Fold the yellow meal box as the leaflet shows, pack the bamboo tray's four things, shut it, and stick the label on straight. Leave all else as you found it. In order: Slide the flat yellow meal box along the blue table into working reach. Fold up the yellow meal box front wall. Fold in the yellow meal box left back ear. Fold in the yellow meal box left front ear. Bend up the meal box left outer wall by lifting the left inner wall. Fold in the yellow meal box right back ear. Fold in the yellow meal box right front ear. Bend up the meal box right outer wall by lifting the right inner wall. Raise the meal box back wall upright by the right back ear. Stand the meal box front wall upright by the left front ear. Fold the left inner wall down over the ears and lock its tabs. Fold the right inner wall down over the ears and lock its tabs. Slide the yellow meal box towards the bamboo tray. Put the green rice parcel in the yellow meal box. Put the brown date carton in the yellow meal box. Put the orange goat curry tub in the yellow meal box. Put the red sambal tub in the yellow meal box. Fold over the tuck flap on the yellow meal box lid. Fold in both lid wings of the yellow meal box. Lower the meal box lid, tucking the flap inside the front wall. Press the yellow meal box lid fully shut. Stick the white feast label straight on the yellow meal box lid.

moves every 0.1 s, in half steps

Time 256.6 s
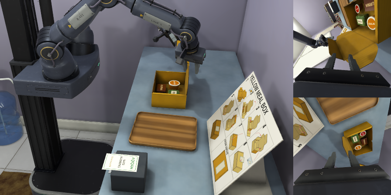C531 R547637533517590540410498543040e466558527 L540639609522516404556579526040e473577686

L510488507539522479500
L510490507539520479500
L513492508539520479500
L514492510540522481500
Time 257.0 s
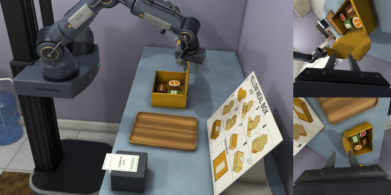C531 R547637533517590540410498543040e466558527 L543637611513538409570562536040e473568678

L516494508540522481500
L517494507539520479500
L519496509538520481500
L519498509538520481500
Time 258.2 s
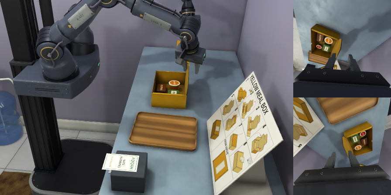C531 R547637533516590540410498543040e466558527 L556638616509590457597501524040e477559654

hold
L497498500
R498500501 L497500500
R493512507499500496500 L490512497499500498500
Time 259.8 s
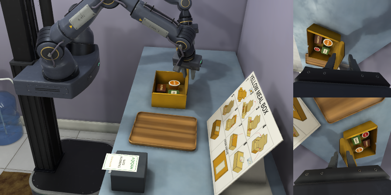C531 R547647539520590539410501543018e466558529 L554648611512590458597499525040e478560653

hold
hold
R500500497
hold
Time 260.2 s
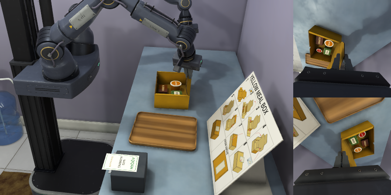C531 R547647539519590540409501542002e467559529 L554648611512590458597499525007e478560653

hold
hold
hold
hold
R491500501499516496500 L490500500499486496500e488484494
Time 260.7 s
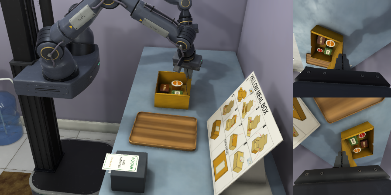C531 R547647539519590540409501542002e467559529 L554648611511590457597499524002e478560653

R483500504500530493500 L482500498498472494500
R477500506500536493500 L478500496498464494500
R479500508501534494500 L480500497498464494500
R480500509501532494500 L480500497498466494500
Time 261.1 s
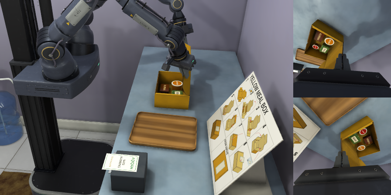C531 R543648540533588534422505563002e460551531 L550648610525588460589496546002e472553652

R480502509501532494500 L479500495498466494500
R480502509502534496500 L481500494497466495500
R481502511502534496500e483482527 L481502491498468497500
R483502510504532495500e485486528 L481502491497468495500
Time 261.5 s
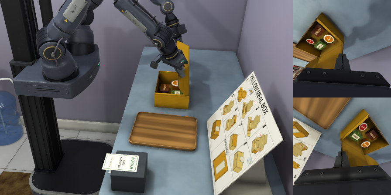C531 R540648542543586526439507579002e455546535 L546648609537586465576494565002e466547648

R484502512504532495500e486488525 L481502491497468495500
R482502513504532495500 L481502491498468497500
R485502513504532495500 L481502491495468496500
R485504513504532495500 L482502488495468496500
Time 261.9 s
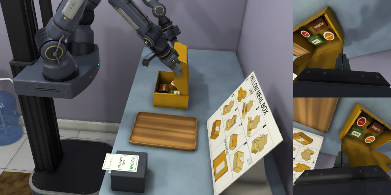C531 R537649544553583516461507592002e451543540 L543649608548583473557493582002e462543640

R485504513507532495500 L485502489495468496500
R485504513507530495500 L484502487495468496500
R486504515505530494500 L485502489494468495500
R486504515507532495500 L486502488494468495500
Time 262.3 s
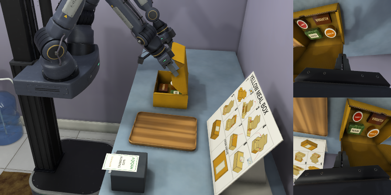C531 R534650547560580504488505599002e449542546 L539650605558580484531496595002e458541626

R488504514507532495500 L488502486494468495500
R490504514507530495500 L488502486492470496500
R488508514508528494500 L489502488494472495500
R483518507504518492500 L485506493496482491500
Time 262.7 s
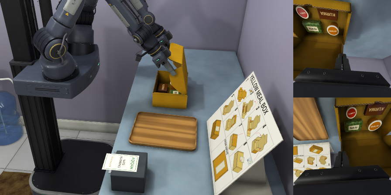C531 R532650550564577492512500599002e447543556 L537651603564577495508501600002e453543611

R482514503501506487500e527504407 L483510497497494485500
R483514500500500486500 L483512500498500484500
R483516500498498484500 L482512503499502481500
R478522503498500477500 L478518503500500476500e536518516
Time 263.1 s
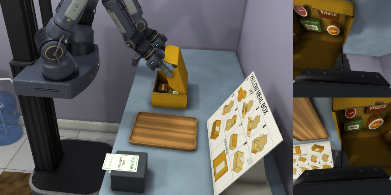C531 R529653550573567490515499599002e452544539 L534653603574567495505502600002e456544614

R475526503499500471500 L475522503498500470500e545532498
R476528505498500470500 L475524503498500470500e547546476
R480528502498500470500 L480524502498500470500
R481530504498500470500 L481526501500500468500
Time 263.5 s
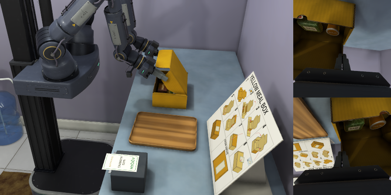C531 R524658551587547489514498599002e464555539 L529659603588548493506503600002e467553610

R482532503498500470500 L483526500498498467500
R485532503498498470500 L483528500497500468500
R485534503498498470500 L486528500498500467500
R487534502498500470500 L488528501500500468500
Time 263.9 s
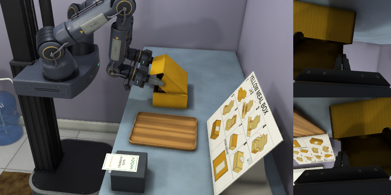C531 R520664551596524488513496599002e477574547 L525665604597525493506504600002e476574598

R490528503497500475500 L490522500499500474500
R495514503499498488500 L494510499499500488500
hold
R498502501
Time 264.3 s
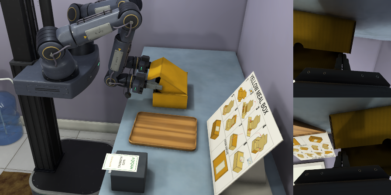C531 R519668551599512488513496599002e481586551 L524669604599513493507504600002e479586594

hold
R501496502500500507500 L502490499502500506500
R506482501501500522500 L507478500502500520500
R510472500502500530500 L512468499502500530500
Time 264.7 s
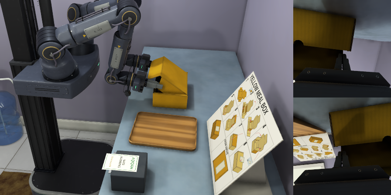C531 R520666551597519488513496599002e479579549 L525667604598520493507504600002e478579596

R512470499503500535500 L513464498503500532500
R514470500503500532500 L513464498504500529500
R514470500503500532500 L516464498504500529500
R513476501501498526514 L513472498502500523514
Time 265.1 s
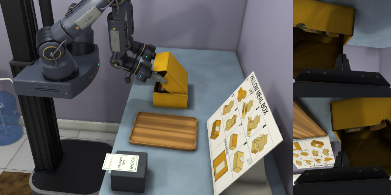C531 R523660551589544488514497599002e467558541 L528660603589545493506503600002e469556609

R507486503502498513500 L506484498
hold
R498498501 L499496498
hold
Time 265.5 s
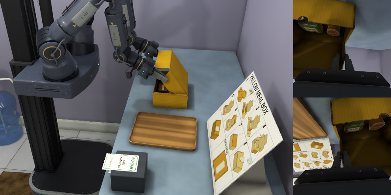C531 R524658551586549489514497599016e463554539 L529658603587549493506503600016e466552612

hold
R484492502 L484494502
R456480504 L455480502
R446474497 L446474514
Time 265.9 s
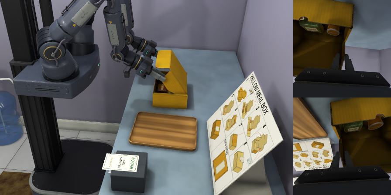C531 R522657551586549490514497599016e461552539 L527657603587549493506503600016e464550612

R465484476 L470484531
R489496456 L496496547
R497502448 L505500553
R495500459 L503500542
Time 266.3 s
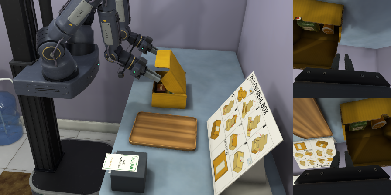C531 R515655545587549490514497599016e459550533 L522654611587549493506503600016e464548619

R495498479 L499500523
hold
hold
hold
L499498498
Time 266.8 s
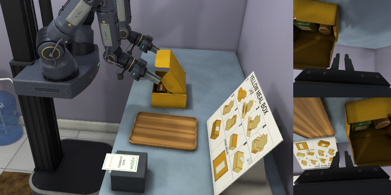C531 R515655541587549490514497599016e458549530 L522655615587549493506503600016e465548621

R499496498498500501484 L498494501503502500531
R509474491499490513500 L494470509517516500500
R522448482500480524500 L488440518535536497500
R536446485498476528500 L485424510541544495500
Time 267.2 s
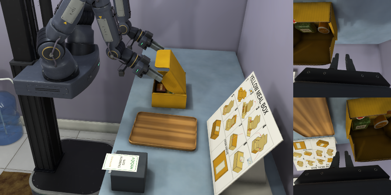C531 R517651540583555494509498600016e448542525 L522650616586549490515493599021e458542626

R557458497498474531500 L487422495544546496500
R573472507499472533500 L495428472544546496500
R574484514500472532500 L501442450544546496500
R574494521499472530500 L509458433544546496500
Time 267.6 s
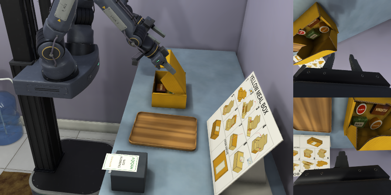C531 R533642539566574510487498599000e443540525 L520633611581553475550459576047e440532636

R571502528498474531500 L512470423544546496500
R565516537498474531500 L514484419544546496500
R558528544499474530500 L515492421544544496500
R546540551499474530500 L516498420544546496500
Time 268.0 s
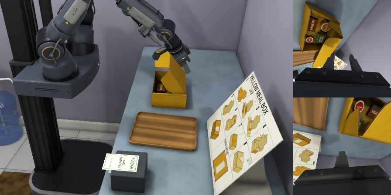C531 R546645546547586519470495595000e458549531 L523629596574559468567439542047e436531629

R535546556499474530500 L518502421541546495500
R525552559499476530500 L517504424541544495500
R517558562499474530500 L518504426541544495500
R508560560498474528500 L511500453526528499500
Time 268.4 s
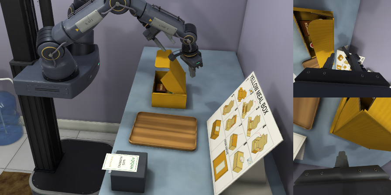C531 R555658560517595526452485586000e474568538 L528630576563569465571430489047e442534624

R506562560498476528500
R506564567499482520500
R506564564500490510500
R504542544501496504500
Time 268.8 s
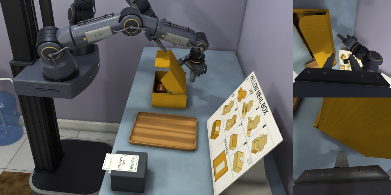C531 R556673573498597526443477579000e484592547 L528630574561571465570431484047e443534624

R502514516
hold
hold
R493516500 L491520501
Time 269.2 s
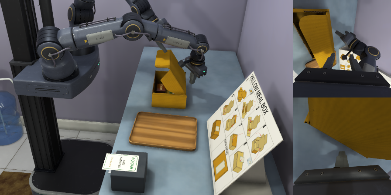C531 R557675575497596526443477579000e484595548 L528630574561571465570431484047e443534624

R487534502 L484540502
R484526502 L476544500
R486506500 L470542502
R490496500 L466540500
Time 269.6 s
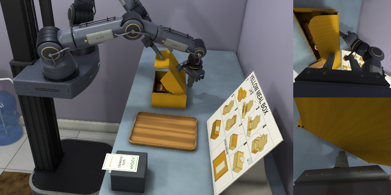C531 R554680576497596526443477579000e484594548 L524639575561571465570431484047e443536616

L468540500500502500500
L480544499
L496548501
L514544500
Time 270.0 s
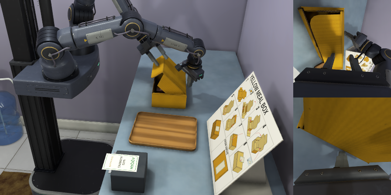C531 R554680576497596526443477579000e484593548 L520649575561571464570431484047e445540608

L523540498
L513536501
L494536502
L485536503
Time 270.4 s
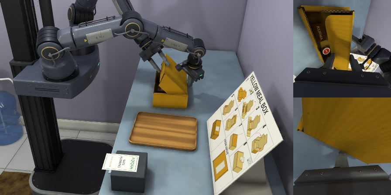C531 R554680575497596526443477579000e484593548 L522657575561571464570431484047e450546602

L487536502e506530457
L488540501e509534457
L491540501e514534465
L494540502e519534472
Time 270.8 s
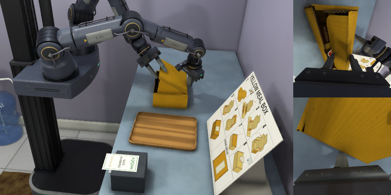C531 R554680575498596526443477579000e484593548 L519665575561570464570431483048e452552594

L497538502e520532476
L498524501e514522485
L501508502e507508495
Le504504499
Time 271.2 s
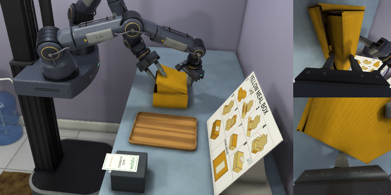C531 R554680575498596526443477579000e484593548 L518670575561570464570431483047e454556590

hold
R497496502 L500500503502498499511
R500480500 L490488503
R501462502500502500500 L478474503
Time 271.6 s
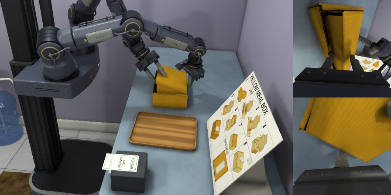C531 R555677575497596526444477579000e484593548 L517669576562570465570430484058e452556590

R496462501497514500500 L470468502
R488476496496526498500 L471466508500500500467
R484482494496534498500 L486474539
R485482496496534498500 L501484573
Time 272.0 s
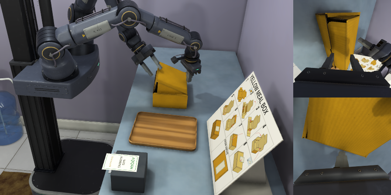C531 R553672575503597524458479588000e481583548 L513663579562571465570431483052e448549594

R486484498496534498500 L505488590
R485484496494534499500 L505488590
R484482494494534499500 L506488591
R485482496496532498500 L506488591
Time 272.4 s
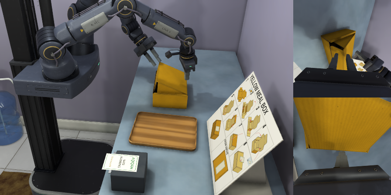C531 R549668574510598519484483597000e476574551 L515661602561571465570431484025e456545610

R483484497496532498500e478470528 L504488593
R478484496496532498500 L504488585
R463476499496524498500 L502492550
R444470501497514500500
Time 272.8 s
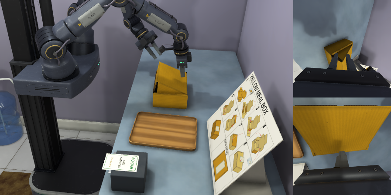C531 R543664574515598513505486599000e470565556 L516659616561571465570431484025e459543625

R427470501
R419480504500502500500 L498498497
R436508504
R458534503
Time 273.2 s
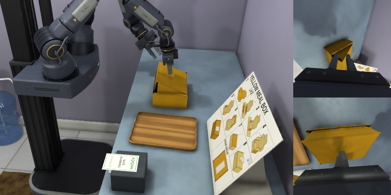C531 R530662575516598513506486599000e461554557 L516659616562571465570431484025e459542625

R471550501
R477552502
R483540500
R490524500
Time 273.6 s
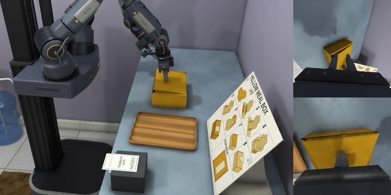C531 R525672575516598513506486599000e463557558 L516659616561571465570431484025e459542625

R494520499
R494518499
R496512498
hold
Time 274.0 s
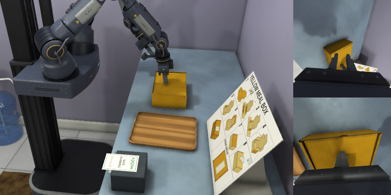C531 R525675575515598513506486599000e465558558 L516659616561571465570431484025e459542625

hold
hold
R492470471495490496500 L497492500492478513500
R487440440490480493500 L494486499484454526500
R486440422489476488500 L487484495482446530500
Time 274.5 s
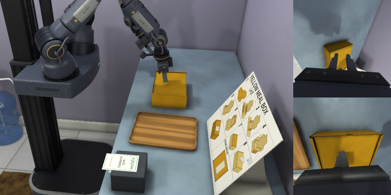C531 R523669569517598510498490599000e461553554 L516657616560575471578438500025e455539627

R483456411489474488500 L484490492483446532500
R483462404489472488500 L485498489483446532500
R485464413490474490500 L484502487483448532500
R488476449493486493500 L481506487482448530500
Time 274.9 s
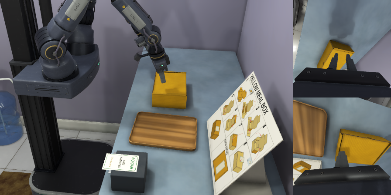C531 R520661551524597507480497598000e454545540 L513657614551584482583457536025e450536631

R496490483 L479508488482446530500
L481508487483446532500
L482508486483446532500
L480506485482448530500
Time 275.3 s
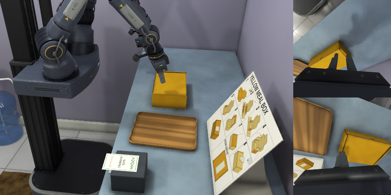C531 R520659547525597506476500597000e452544539 L509658611536593489567483573025e451537632

L481504487484452529500
L487502489489468520500
L495500496
hold
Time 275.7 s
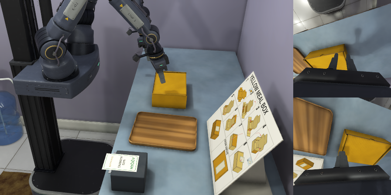C531 R520659547525597506476500597000e452544540 L506659608523597488544500590025e453537633

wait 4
L498498501
hold
hold
hold
B498498500
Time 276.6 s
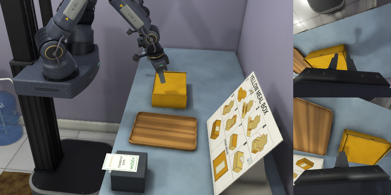C531 R520659547525597506476500597000e452544540 L506659609523597488545500589025e453537633

B492491500
B483482500
B474473501
B467466501
